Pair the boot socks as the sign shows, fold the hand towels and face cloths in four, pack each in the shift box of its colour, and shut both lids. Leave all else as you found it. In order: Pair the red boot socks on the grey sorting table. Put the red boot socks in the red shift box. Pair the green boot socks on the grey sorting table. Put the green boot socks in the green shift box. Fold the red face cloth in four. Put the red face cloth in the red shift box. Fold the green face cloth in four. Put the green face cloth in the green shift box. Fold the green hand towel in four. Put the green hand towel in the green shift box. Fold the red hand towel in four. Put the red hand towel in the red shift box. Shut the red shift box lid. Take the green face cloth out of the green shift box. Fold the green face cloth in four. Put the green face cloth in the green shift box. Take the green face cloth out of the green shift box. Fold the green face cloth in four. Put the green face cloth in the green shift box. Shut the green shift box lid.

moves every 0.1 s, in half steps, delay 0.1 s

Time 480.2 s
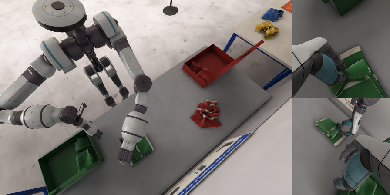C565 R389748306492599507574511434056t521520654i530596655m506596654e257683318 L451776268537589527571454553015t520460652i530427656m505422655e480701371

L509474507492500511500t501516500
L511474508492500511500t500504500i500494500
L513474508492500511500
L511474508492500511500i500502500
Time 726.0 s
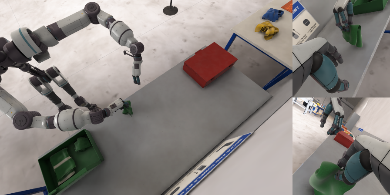C565 R435753355533591524573459554006t523537654i531563655m506563656e288707313 L461745412500600500499500600055t521480653i530404654m506404654e384665511

R469516478502500498500 L498498500
R469518478
R471518478
R473520478e473510476
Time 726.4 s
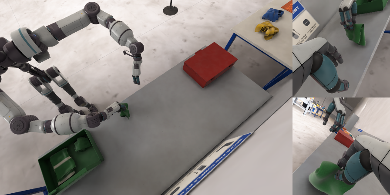C565 R428757349534591525573458554006t523537654i531563655m506563656e281711307 L461745412500600500499500600055t521480653i530404654m506404654e384665512

R472522480
R473522478
R470522480
R470522480
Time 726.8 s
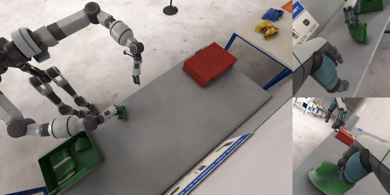C565 R422762345534591525573458554006t523537654i531563655m506563656e275714302 L461745412500600500499500600055t521480653i530404654m506404654e384665512

R471518478
R469516476500500502500
R469514478497498504500e475498478
R469514478e475494477
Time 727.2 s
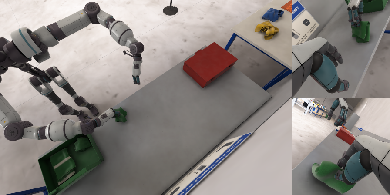C565 R415765340533591524573459555006t523537654i531563655m506563656e269716298 L461745412500600500499500600055t521480653i530404654m506404654e384665512

R469512478500500502500e475496478
R469512476499500504500e472500480
R469508478497500504500e474500480
R469510478497500504500e472500480
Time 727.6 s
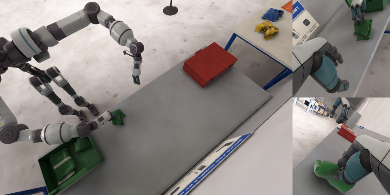C565 R409768335531592523574461555006t523537654i531563655m506563656e263715293 L461745412500600500499500600055t521480653i530404654m506404654e384665512

R469506478497500504500
R467506475497500506500
R467506477497500506500
R469506476497500506500
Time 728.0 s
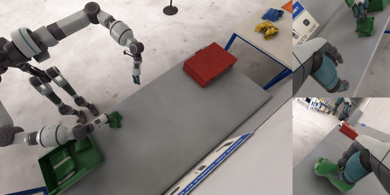C565 R402769330528594521575465555006t523537654i531563655m506563656e258714289 L461745412500600500499500600055t521480653i530404654m506404654e384665512

R472506480497498506500
R476504481e482488484
R482502485498500502500e486488486
R487500490
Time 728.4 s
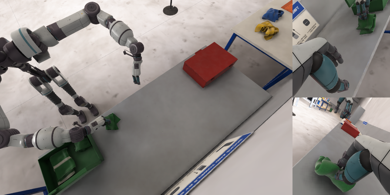C565 R397770326526595519576468556006t523537655i531563655m506563656e254712286 L461745412500600500499500600055t521480653i530404654m506404654e384665512

R492500497500500502500
hold
R500500500
hold
L498500498t500498500i500501500m500501500
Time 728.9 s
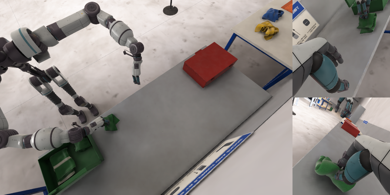C565 R396770325525595519576468556006t523536655i531563655m506563656e253712285 L461745412500600500499500600055t521480653i530404654m506404654e384665512

L492504485498504500500t500495500i500504500m500505500
L484508470494508499500
L474514452492512501500t500495500i500504500m500505500
L467518441490514503500t500496500i500504500m500505500
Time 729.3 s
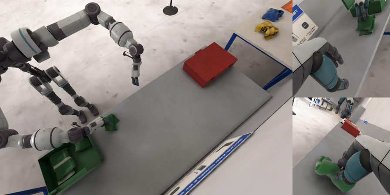C565 R396770326525595519576468556006t523536655i531563655m506563655e253712285 L456747404499600495506505600045t522475653i530408654m506409654e385666510

L464520435488516502500t500496500m500505500
L464520435486516502500t500496500i500504500m500505500
L464522435486516502500t500496500i500504500m500505500
L464522437488516502500t500496500m500505500
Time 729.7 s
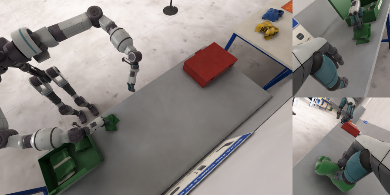C565 R396770325525595519576468556006t523536655i531563655m506563655e253712285 L449751390497599486517514597035t522470653i530413654m506416654e389670504

L464524437488518502500t500496500i500503500m500505500
L466524437488516502500t500495500i500503500m500505500
L466526437486516502500t500495500i500503500m500505500
L466524437486516502500t500495500i500503500m500505500
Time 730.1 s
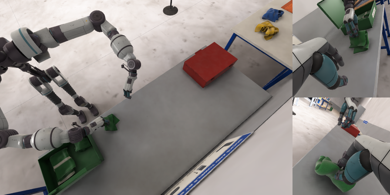C565 R396770325525595519576468556006t523536655i531563655m506563655e253712285 L442756378493597478528523593026t522465653i530416654m506421654e393675497

L466526437487514504500t500495500i500503500m500505500
L468526435487514506500t499495500i500503501m500505500
L468530437487514506500t499495500i500503501m500505500e519528450
L468532437487514506500t500495500i500504500m500505500e517528450
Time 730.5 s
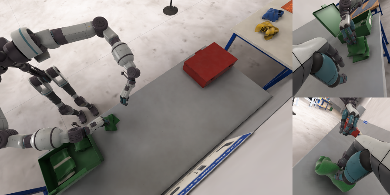C565 R396770325525595519576468556006t523536655i531563655m506563655e253712285 L435762364487595470537532587016t521460653i530420655m506427654e397681488

L470530438487512506500t500495500i500507500m500505500e517532446
L468534439489512507500t500495500i500507500m500505500e513540447
L470532438489514505500t500495500i500506500m500505500e509548447
L470532440487514504500t500495500i500507500m500504500e503560450
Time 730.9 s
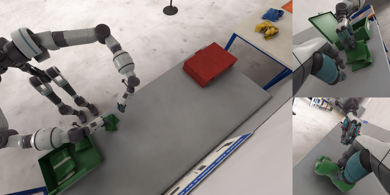C565 R396770325525595519576468556006t523536655i531563655m506563655e253712285 L427769348479591463544542579002t522453654i530428655m506434655e399689476

L473532446489512505500t500495500i500507500e498566455
L478528453491510505500i500507500e493566461
L483522463494506503500t500495498i500504498m500502499e494550469
L487514476494504503500t501490497i500507497m500503499e495532479
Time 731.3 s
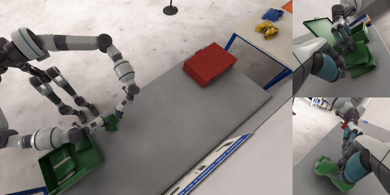C565 R396771325525595519576468556006t523536655i531563655m506563655e253712285 L423774339474588460548548574000t521450654i530434655m506436654e399703467

L493506489t501485495i500510496m500505498
Lt504469486i499521491m501509495
Lt503474489i499518492m501507496
Lt502482493i499513495m501504498
Lt503480492i498515494m500505498
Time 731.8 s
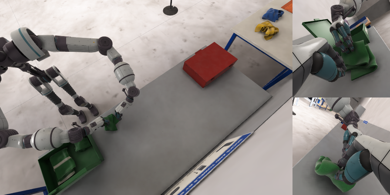C565 R396770325525595519576468556006t523536655i531563655m506563655e253712285 L422775338472587458548550572000t521446652i531434655m506438653e398704466

hold
Lt502484494i499513495m500504498
Lt502488496i500510496m501502499
Lt502489496i500509496m501501499
Li499509496
Lt502485494i499512495m500503498
Lt503480491i499515493m500505497
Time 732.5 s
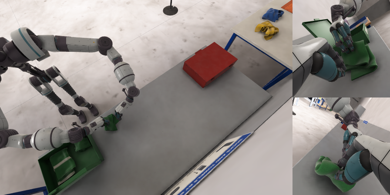C565 R396770325525595519576468556006t523536655i531563655m506563655e253712285 L422775338473587458548550572000t520445652i529434654m506438653e398704466

Lt503479491i499516493m500506497
Lt504478490i499517493
Lt505473488i499520491m501507496
Lt504475489i500519492
Lt505476490m501506497
Lt505477490i504518493
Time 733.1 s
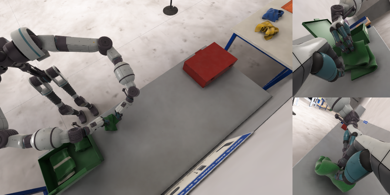C565 R396770325525595519576468556006t523536655i531563655m506563655e253712285 L422775338473587458548550572000t520445652i530434655m506438653e398704466

Lt503481492i499516494m500505498
Lt503483493i498514494
Lt503484494i498513495m500504498
Lt502487495i500512495m500503498
hold
Li499511496
Lt503484494i498513495
Lm501504498
Lt503486494i499512495m501503498
Li500512495
Lt503484494i500513495
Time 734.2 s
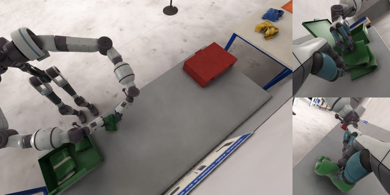C565 R396770325525595519576468556006t523536655i531563655m506563655e253712285 L422775338473587458548550572000t521445652i530434655m506438653e398704466

Lt504477490i499518492m501506497
Lt504475489i499519492m501507497
Lt504478490i499517492m500506497
L498500498t504479491i500517493m500506497
L494502497t503481492i498515494
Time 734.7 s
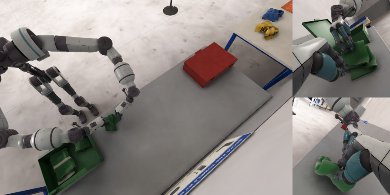C565 R396770325525595519576468556006t523536655i531563655m506563655e253712285 L422775338473587458548550572000t520444652i530434655m506438653e398704466

L488506496t504480491i499516493e496512503
L484510496t503481492i499515493m501505497e493518505
L480514495e493518505
L482514496t504479491i498517493e494516503
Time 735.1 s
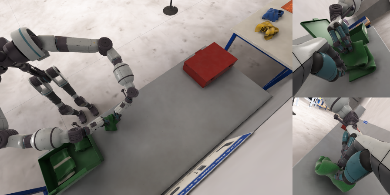C565 R396770325525595519576468556006t523536655i531563655m506563655e253712285 L418777337473587458548550572000t521444652i531434654m506438653e397707467

L484520498t504476489i498519492m500507497e494518501
L488522496t504475489e494520499
L490524497t504479491i499517493m500506497e492524497
L496520497t502485494i496511495m501503498e495516495
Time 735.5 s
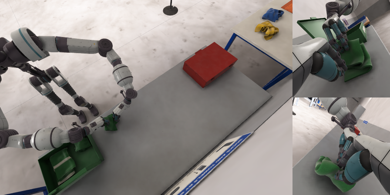C565 R396771326525595519576468556006t523536655i531563655m506563655e253712285 L416781336472587458548550572000t521443652i534436654m506439653e396712467

L498518500t502489496i495509496m501502499e497510494
R500502500 L500514500t502487494i497511495m501503498e497512496
L500510500t503483493i498514494m500505498e496512497
Li498515494e498508500
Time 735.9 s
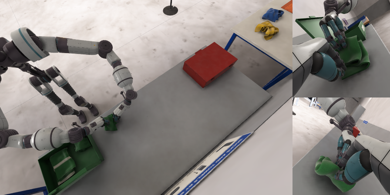C565 R396771325525595519576468556006t523536655i531563655m506563655e253712285 L416785336472587458548550572000t520444652i531434655m506438653e395714466

Lt504477490i498518492m500507497
Lt504480492i498516493m501505497
Lt505474487i499521490m501510495
hold
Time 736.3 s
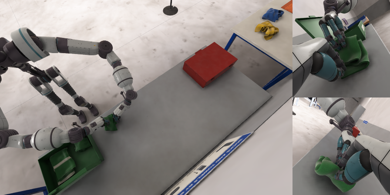C565 R396770325525595519576468556006t523536655i531563655m506563655e253712285 L416784336472587458548550572000t520444652i529434655m506438653e395714466

hold
L500502500t506474488
L498502498t505482493i501515494m501504498
L498504498
Lt506473488i500521491m501509496
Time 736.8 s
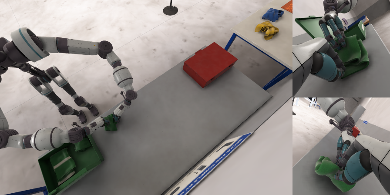C565 R396770325525595519576468556006t523536655i531563655m506563655e253712285 L415785336472587458548550572000t520444652i529434655m506439653e395715466

L500502500
L500502498i497520491
L498504498i493515493m502509496
hold
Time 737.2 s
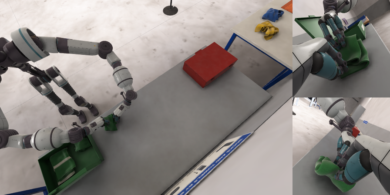C565 R396770325525595519576468556006t523536655i531563655m506563655e253712285 L415785335472587458548550572000t522434649i536443652m505441653e395715465

hold
L500500500i495514493m501509495
hold
Li497516492
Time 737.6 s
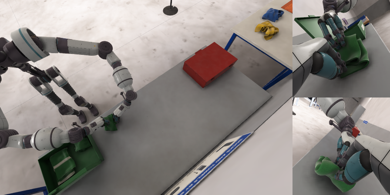C565 R396770325525595519576468556006t523536655i531563655m506563655e253712285 L415786335472587458548550572000t520433648i531439653m506440654e395715465

Lt505485492
hold
L500502498
L501502496
L501502492
L501502490
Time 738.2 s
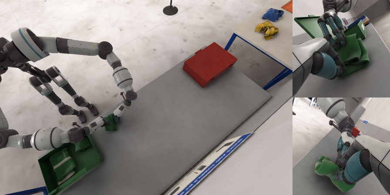C565 R396770325525595519576468556006t523536655i531563655m506563655e253712285 L415786335472587458548550572000t519433648i530439653m505439654e395716464

L504504486
L504504482
L505504478
L505504476
